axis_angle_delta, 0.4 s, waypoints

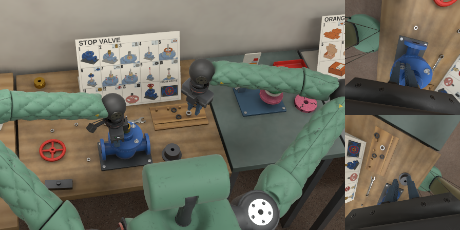R 579 -238 991, 0 0 -100, -83 -56 0, 23. L 546 63 927, 0 -6 -100, 100 -8 0, 13. Base. Camera -459 309 2437, 56 -25 -79, -29 -95 10

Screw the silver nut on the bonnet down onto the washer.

right position: 0.0 0.0 0.0
left position: -0.1 0.0 0.1; rotation: -0.08 0.05 -1.00 2.7; gripper: 2.8
base: 0.0 0.0 0.0
